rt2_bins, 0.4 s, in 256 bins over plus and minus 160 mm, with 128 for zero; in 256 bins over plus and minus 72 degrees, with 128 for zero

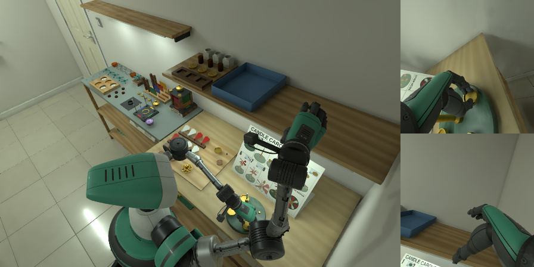R 466 -302 676, 63 44 -64, 73 -5 68, 96, tips 15 -12 123, 21 106 124, 4 106 125, -13 107 122, -28 104 102. L 385 -232 51, 5 2 -100, -38 92 0, 15, tips 15 -35 122, 23 -64 124, 7 -66 124, -10 -40 66, -21 -39 60. Base. Camera -23 -514 1133, 43 58 -70, 75 -66 -9

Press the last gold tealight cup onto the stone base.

0 128 128 128 128 128 128 0 128 128 128 128 128 128 128 128 128 128 128 128 128 128 128 117 137 159 128 128 128 102 127 130 128 128 129 128 128 130 128 128 128 128 128 128 128 128 128 128
